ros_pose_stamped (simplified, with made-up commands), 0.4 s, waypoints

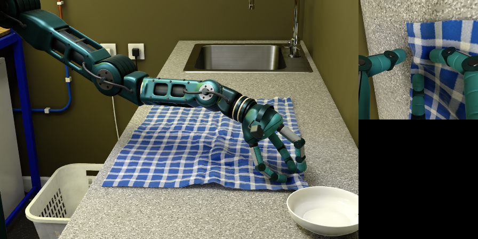R 388 -698 937, 25 -56 -79, -13 79 -60, 38, tips 0 -28 152, 23 14 152, -24 14 152. Camera -425 -1362 1432, 57 75 -34, 79 -62 -3
pose: {position: {x: 0.3883, y: -0.6975, z: 0.9365}, orientation: {x: -0.100, y: 0.942, z: -0.306, w: 0.100}}
gripper: {position: 0.0383}
thumb: {thumb_x: 0.0000, thumb_y: -0.0280, thumb_z: 0.1522}
index: {index_x: 0.0234, index_y: 0.0135, index_z: 0.1520}
middle: {middle_x: -0.0236, middle_y: 0.0136, middle_z: 0.1520}

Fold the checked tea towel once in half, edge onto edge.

pose: {position: {x: 0.3878, y: -0.6955, z: 0.9433}, orientation: {x: -0.100, y: 0.942, z: -0.306, w: 0.100}}
gripper: {position: 0.0405}
thumb: {thumb_x: 0.0000, thumb_y: -0.0288, thumb_z: 0.1522}
index: {index_x: 0.0247, index_y: 0.0141, index_z: 0.1521}
middle: {middle_x: -0.0242, middle_y: 0.0139, middle_z: 0.1523}
